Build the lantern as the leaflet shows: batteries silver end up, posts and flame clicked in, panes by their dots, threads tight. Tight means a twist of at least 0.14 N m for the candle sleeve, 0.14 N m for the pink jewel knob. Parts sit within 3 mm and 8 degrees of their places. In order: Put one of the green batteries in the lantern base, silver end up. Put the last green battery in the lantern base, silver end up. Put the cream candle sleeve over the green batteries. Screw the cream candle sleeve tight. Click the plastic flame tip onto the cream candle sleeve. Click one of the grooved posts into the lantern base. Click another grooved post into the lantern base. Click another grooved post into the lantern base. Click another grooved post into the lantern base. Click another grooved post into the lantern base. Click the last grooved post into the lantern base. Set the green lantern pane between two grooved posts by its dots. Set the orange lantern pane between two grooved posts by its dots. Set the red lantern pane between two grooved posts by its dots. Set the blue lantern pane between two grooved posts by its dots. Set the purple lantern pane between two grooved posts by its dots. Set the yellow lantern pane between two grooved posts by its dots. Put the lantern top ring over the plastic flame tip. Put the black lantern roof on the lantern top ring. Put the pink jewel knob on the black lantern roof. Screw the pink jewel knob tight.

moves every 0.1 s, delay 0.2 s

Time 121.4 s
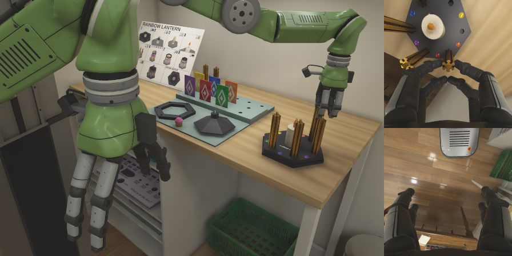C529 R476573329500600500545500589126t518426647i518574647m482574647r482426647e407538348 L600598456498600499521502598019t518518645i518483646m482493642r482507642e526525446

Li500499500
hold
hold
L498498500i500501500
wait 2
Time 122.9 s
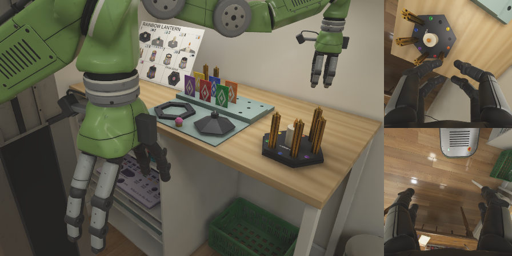C529 R476573329500600500545500589126t518426647i518574647m482574647r482426647e407538348 L590575472500600501535499594026t518521646i518479646m482482646r482518645e518529451

L467506552500514501500t500501501r500503501
L466506551500514501500
L467505550500513501500m500499500
L467505551500513500500
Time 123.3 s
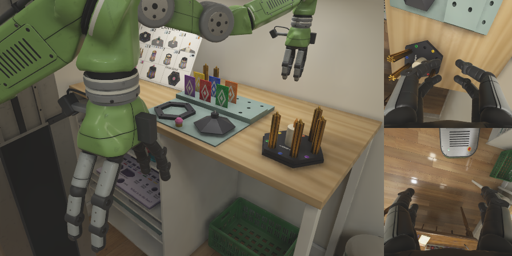C529 R476573329500600500545500589126t518426647i518574647m482574647r482426647e407538348 L576578493500600500553500585028t518522647i518478646m482479646r482522646e509533461

L467505551501514500500
L467505550501513500500
L467505550500513500500
L467505551500513500500
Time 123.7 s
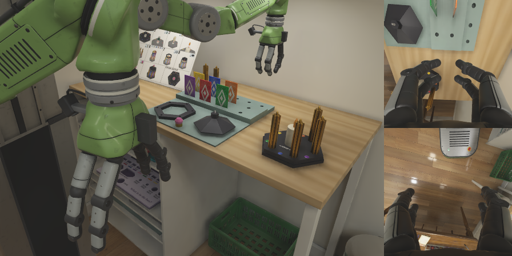C529 R476573329500600500545500589126t518426647i518574647m482574647r482426647e407538348 L563580512500600500567500574028t518522647i518478646m482478646r482522647e501534470

L467504551501513500500
L467504550501513500500
L467505549501514500500
L467505550501513500500
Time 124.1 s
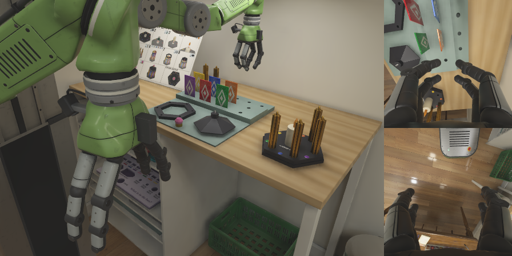C529 R476573329500600500545500589126t518426647i518574647m482574647r482426647e407538348 L548582534500600500581500559028t518522647i518478646m482478646r482522647e495533480

L467505551501513500500
L469505548500514500500
L471506544500513500500
L478507533501509499500
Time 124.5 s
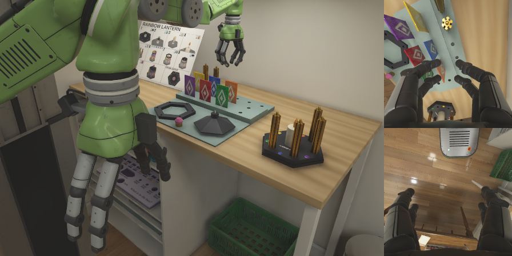C529 R476573329500600500545500589126t518426647i518574647m482574647r482426647e407538348 L534585555500600499591501541028t518522647i518478646m482478646r482522647e491527492

L486508521
L493505509501501500500
L498500501501501500500
hold
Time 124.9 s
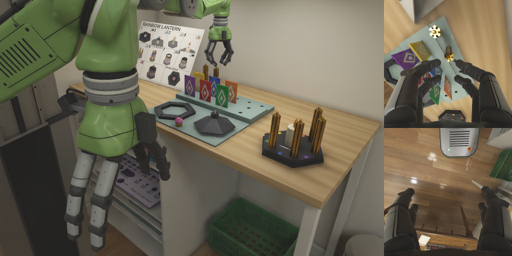C529 R476573329500600500545500589126t518426647i518574647m482574647r482426647e407538348 L527589566500600499594500533028t518522647i518478646m482478646r482522647e488522499

hold
hold
hold
L500500500
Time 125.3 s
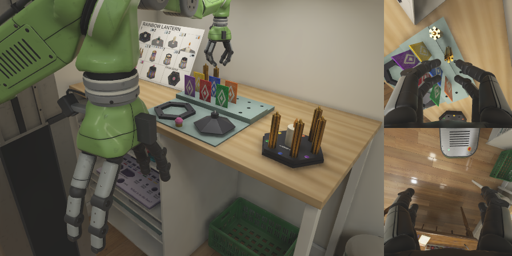C529 R476573329500600500545500589126t518426647i518574647m482574647r482426647e407538348 L527589566500600500595500532028t518522647i518478646m482478646r482522647e488523499

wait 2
L499499499
hold
L499499499
L499502499
L499508499
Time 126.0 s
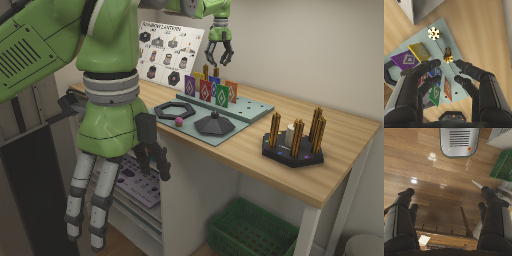C529 R476573329500600500545500589126t518426647i518574647m482574647r482426647e407538348 L528589566500600500595500533028t518522647i518478646m482478646r482522647e489522499

L499514499
L499516499
L499514500
L499511499
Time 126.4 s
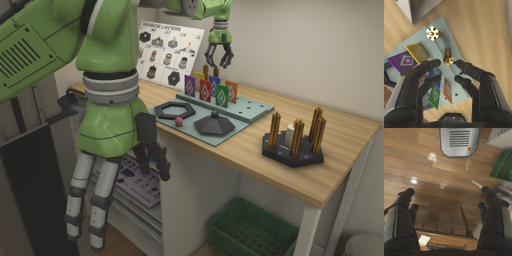C529 R476573329500600500545500589126t518426647i518574647m482574647r482426647e407538348 L528595566500600499595500533028t518522647i518478646m482478646r482522647e489523500

L498508499t500494500i500505500m500505500r500495500
L499505499t500489500i500511500m500511500r500489500
L499502499t500491497i500512496m500512496r500487496
Lt500499500i500500499m500501500r500499500
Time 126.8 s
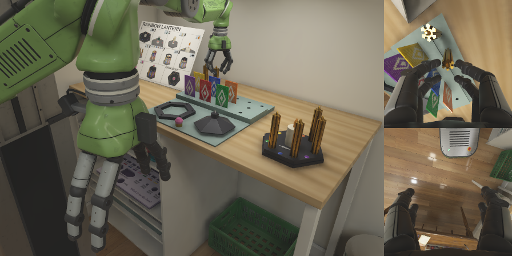C529 R476573329500600500545500589126t518426647i518574647m482574647r482426647e407538348 L528599566500600500595500533019t518517647i518482647m482482647r482518647e489523500

Li500499500m500502501r500498501
Lt500487495i500516494m500512496r500488495
Lt500474487i500536482m500532482r500468481
Lt500465477i500548466m500541467r500458467
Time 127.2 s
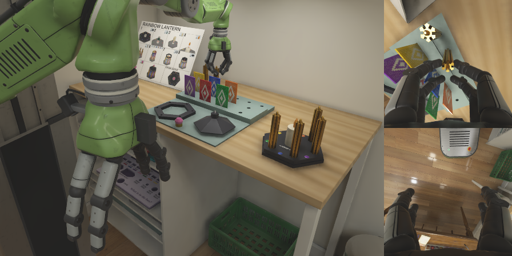C529 R476573329500600500545500589126t518426647i518574647m482574647r482426647e407538348 L528599566500600500595500533017t518515647i518482646m482490645r482510645e489523500

Lm500536472r500464472
Li500547467
Lt501467479
hold
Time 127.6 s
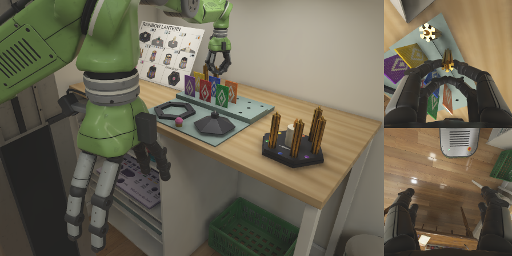C529 R476573329500600500545500589126t518426647i518574647m482574647r482426647e407538348 L528599566500600500595500533014t518513645i518484646m482495642r482504642e489523500

hold
hold
L499486499
L500472498500501500500
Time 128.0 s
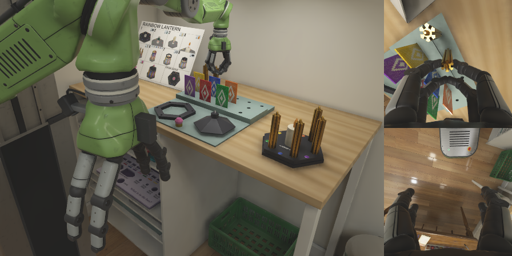C529 R476573329500600500545500589126t518426647i518574647m482574647r482426647e407538348 L528599566500600500595500533014t519513645i518484646m482495642r482504642e489523500

L505461493500507500500
L513457485500513500500
L526466473500517500500
L537481461500518500500
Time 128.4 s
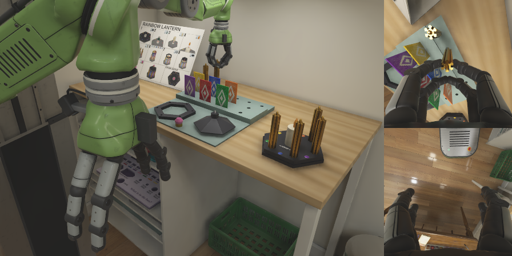C529 R476573329500600500545500589126t518426647i518574647m482574647r482426647e407538348 L531585563500600500597500523014t519513645i518484646m482495642r482504642e490522497

L540495453500517501500
L539502450499515500500
L534505448499514500500
L529505446500514500500
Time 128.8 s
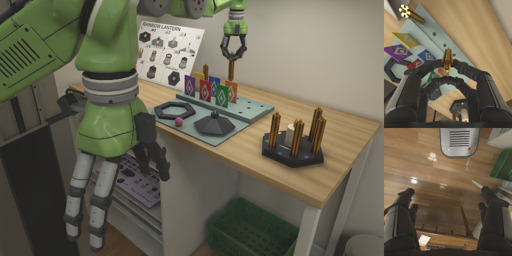C529 R476573329500600500545500589126t518426647i518574647m482574647r482426647e407538348 L548581545500600501600500499014t519513645i518484646m482495642r482504642e497525487

L524505443500515500500
L521505442499516500500
L519505442499516500500
L518505441499516500500
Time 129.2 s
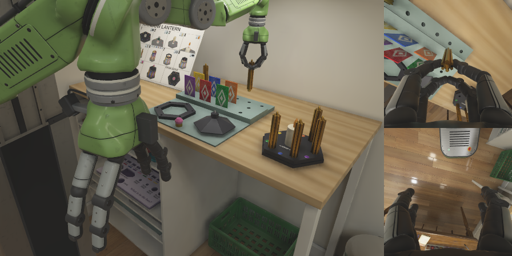C529 R476573329500600500545500589126t518426647i518574647m482574647r482426647e407538348 L560584525500600501598500479014t519513645i518484646m482495642r482504642e500530474

L517506440499515500500
L517506441499515500500t499467480i501547467
L516506440499516500500i501547467
L516506441500517499500i501547467
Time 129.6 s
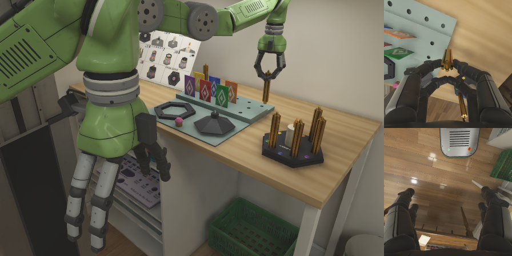C529 R476573329500600500545500589126t518426647i518574647m482574647r482426647e407538348 L569586499500600500590500457014t519513645i518484646m482495642r482504642e502535461

L515507444500516499500i501547466
L513508450499514500500i501547466
L510508461499510500500i501547466
L506507474i501547466
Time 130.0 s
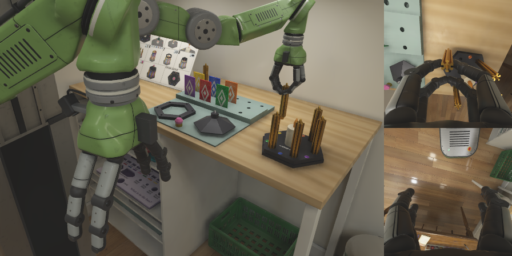C529 R476573329500600500545500589126t518426647i518574647m482574647r482426647e407538348 L577590475500600501577500437014t518513645i518484646m482495642r482504642e504537451

L502504487i501547466
Li501547466
Li501547466
Li501547466
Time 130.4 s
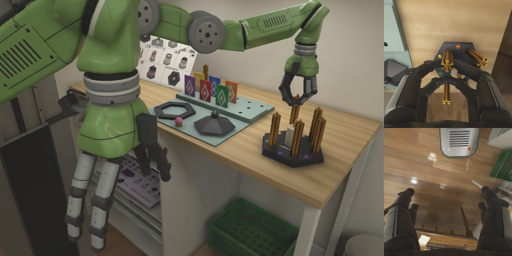C529 R476573329500600500545500589126t518426647i518574647m482574647r482426647e407538348 L580593465500600500573500432014t518513645i518484646m482495642r482504642e505537448

Li501547466
Li501547466
Li501547466
L499498500500501500500i501547466
L498498500i501547466
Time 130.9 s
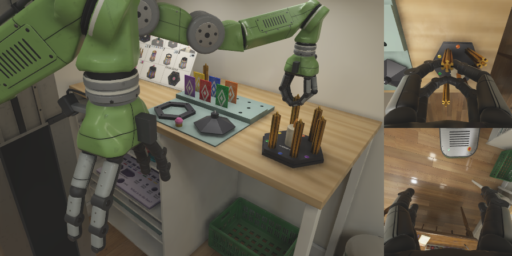C529 R476573329500600500545500589126t518426647i518574647m482574647r482426647e407538348 L580593466500600500573500432014t518513645i518484646m482495642r482504642e505537448

Li501547466
Li502547466
Li502547466
L499500499501499500500t500468480i502547466
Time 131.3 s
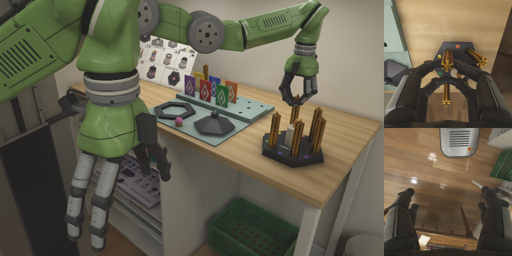C529 R476573329500600500545500589126t518426647i518574647m482574647r482426647e407538348 L580592466500600500573500431014t518513645i518484646m482495642r482504642e505537448

L499502499502499501500i502547466
L499503499i502547466
L498504499501500500500i502547466
L498504499i502547466
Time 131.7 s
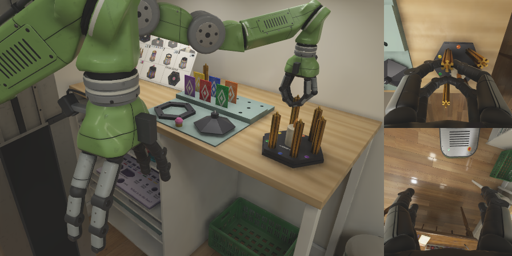C529 R476573329500600500545500589126t518426647i518574647m482574647r482426647e407538348 L580594466499600502573502432014t518513645i518484646m482495642r482504642e506537448

L498502499i502547466
L499501500i502547466
L498503500i502547466
L499502500i502547466
